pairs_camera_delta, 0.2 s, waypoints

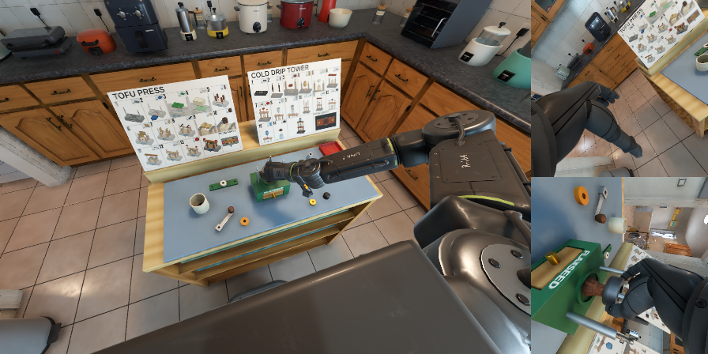R 18 -23 678, -15 -24 96, -98 17 -11, 26, tips 13 16 104, 14 74 107, 5 36 54, -8 34 49, -18 34 45. L -547 125 252, 0 58 81, 29 78 -56, 81, tips 13 10 103, 18 -89 104, 3 -89 105, -11 -90 102, -24 -88 86. Base. Head -17 54. Camera 1464, 0 -58 -81

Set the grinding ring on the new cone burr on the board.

R: position x=+10 y=-84 z=-100 rotation rx=-0.1 ry=-0.1 rz=+0.0 grip=-15 thumb thumb_x=+1 thumb_y=+21 thumb_z=-6 index index_x=+0 index_y=-20 index_z=-2 middle middle_x=+0 middle_y=+1 middle_z=-1 ring ring_x=+0 ring_y=+1 ring_z=-1 little little_x=+0 little_y=+1 little_z=-1 | L: position x=+1 y=+0 z=+0 rotation rx=+0.1 ry=-0.1 rz=+0.1 | base forward=+0 left=+0 turn_left=+0.0 | head pan=+0.2 tilt=-0.1
